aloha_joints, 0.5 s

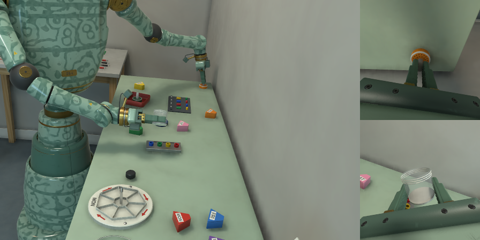R joints 43 -6 -85 52 -107 -26 -51, 480 222 121, 55 83 -2, 69 -44 57, 51. L joints -24 44 74 44 73 -84 -17, 16 797 41, 18 17 -97, -69 73 0, 11. Torso joints 409. Base. Camera 1428 -431 688, -71 55 -44, 57 82 11
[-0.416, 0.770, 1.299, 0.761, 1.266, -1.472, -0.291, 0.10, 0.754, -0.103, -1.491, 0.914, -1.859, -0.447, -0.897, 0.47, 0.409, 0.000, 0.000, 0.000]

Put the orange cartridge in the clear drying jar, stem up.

[-0.525, 0.711, 1.415, 1.148, 1.423, -1.833, 0.065, 0.00, 0.754, -0.102, -1.490, 0.915, -1.859, -0.446, -0.899, 0.38, 0.408, 0.000, 0.000, 0.000]
